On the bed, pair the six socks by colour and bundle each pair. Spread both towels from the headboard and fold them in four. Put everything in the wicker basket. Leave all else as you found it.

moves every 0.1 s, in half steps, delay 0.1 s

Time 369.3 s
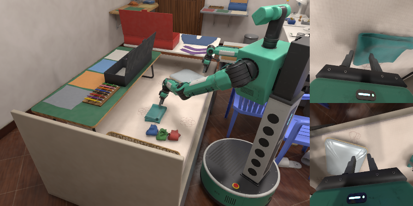C536 R614736711487599505464500407036e711682681 L512783639469594487468477408050e551697561

L496520496502500506500
L498512496
hold
L502500498502500500500
hold
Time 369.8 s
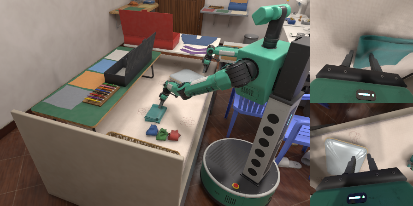C536 R614736711487599505464500407036e711682681 L511788639466593488469477408050e553698563

hold
hold
L500498498
L500500498
L500502498
L502504496
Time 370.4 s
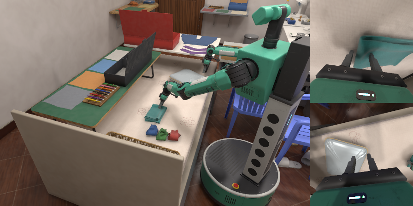C536 R614736711487599505464500407036e711682681 L511788639466593488469477408050e553698563

hold
L502500498
L500500498
hold
hold
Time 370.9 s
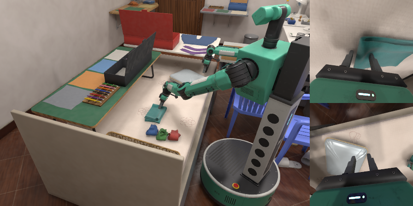C536 R614736711487599505464500407036e711682681 L511789639466593488469477408050e553698563

hold
L500500498
L500502498
hold
hold
hold
L500502496
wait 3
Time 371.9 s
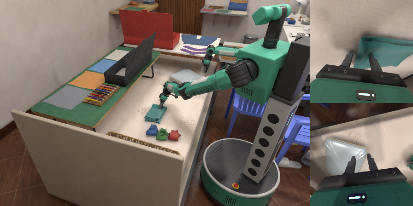C536 R614736711487599505464500407036e711682681 L511789639466593488469477408050e554698564

hold
L500502496500500500497
L500502494498500502500
L500502494496498502497
L499502492
L497502492496498500497
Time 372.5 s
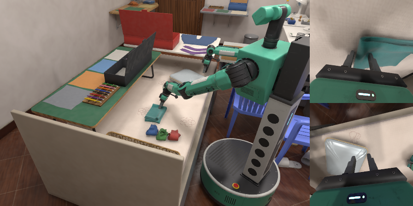C536 R614736711487599505464500407036e711682681 L511789638466593487469475408044e554698565

L497502490496498502500
L497502490494498502497
L497502490
L497500490496498502497
L497502488496498502500
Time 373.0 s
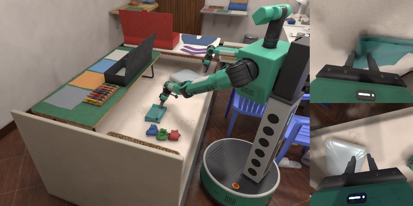C536 R614736711487599505464500407036e711682681 L511789638465592484470472409038e556697567

L497500490494498502497
L497502488
L497500490496498502497
L497502488496498502500
L497500490494498502497
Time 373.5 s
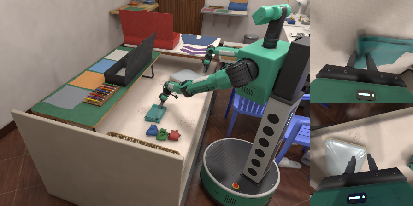C536 R614736711487599505464500407036e711682681 L511789637463591480472469409031e557697568

L497500488
L497500488494500502497
L497500488
L497500490496498502497
hold
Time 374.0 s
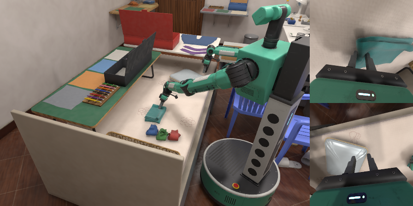C536 R614736711487599505464500407036e711682681 L510789636462589476473465410024e559696571

L500500494500500500497
L500500494500500500500
hold
L502500494
L502500494500500500493
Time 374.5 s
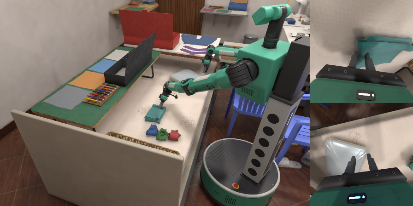C536 R614736711487599505464500407036e711682681 L510789635462589475474464411023e561696572

hold
L502500496502500500493
hold
L502502496
hold
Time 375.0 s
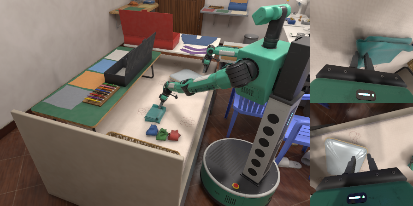C536 R614736711487599505464500407036e711682681 L510789635461589475474464411018e560696572

L502502496500500498493
L502502496500500498504
L502502498502500500504
hold
L502502496502500500504
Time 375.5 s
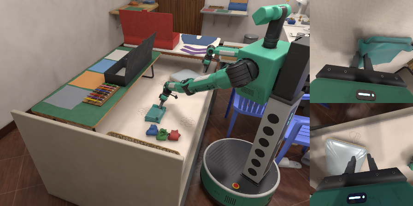C536 R614736711487599505464500407036e711682681 L510789635462589475474463411014e561696572

hold
L502502498502500500504
L502494496502500498500
L504480494
L501462490504500496500
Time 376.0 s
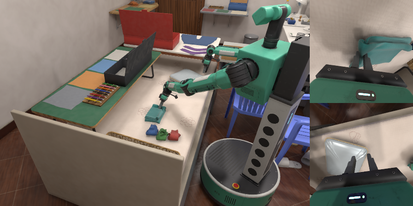C536 R614736711487599505464500407036e711682681 L510788635462589475474464411012e560696571

L499444486504500496504
L497434480504502496500
L497434480504502494500
L494436476504500494500
L492436476502500494500
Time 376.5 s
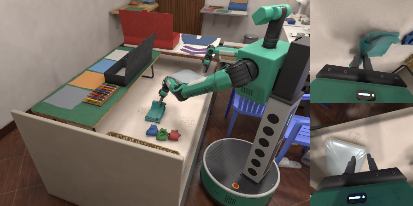C536 R614736711487599505464500407036e711682681 L509774631465591479471468410012e545697556

L492438473502502494500e459482461
L492438471502502494500e461480461
L490440467502502494500e465482458
L489442465502502494500e469484462
L487442465502502494500
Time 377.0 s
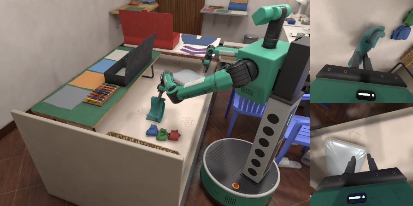C536 R614736711487599505464500407036e711682681 L507758624470593482468472410012e535693544

L488442467502504494500
L490442467501506492500
L488442467502506494500
L487442465500506494500
L487444465500508494500
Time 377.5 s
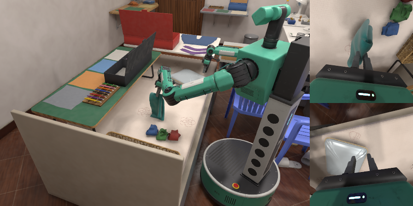C536 R614736711487599505464500407036e711682681 L504744616474595484463475411012e527688533

L487444465502508494500
L487444463501508492500
L487444461499508492500e480472467
L485446461500508494500e480470467
L488454467502506496500
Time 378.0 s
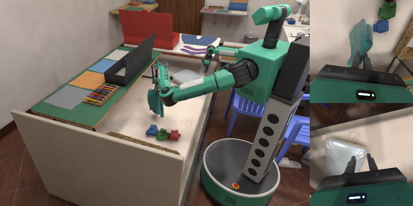C536 R614736711487599505464500407036e711682681 L501729607479597487455478413012e522683522

L492464473502504496500
L495478482500504496500
L497488492
hold
hold
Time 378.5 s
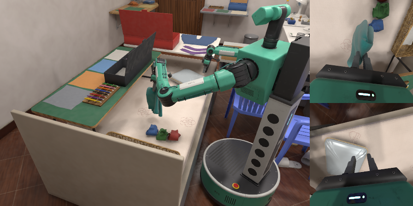C536 R614736711487599505464500407036e711682681 L499723602481597488452480415012e519679517

hold
hold
L502500498
hold
hold
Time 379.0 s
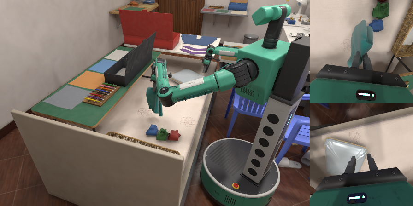C536 R614736711487599505464500407036e711682681 L499723602481597488452480415012e519679517

hold
hold
hold
hold
hold
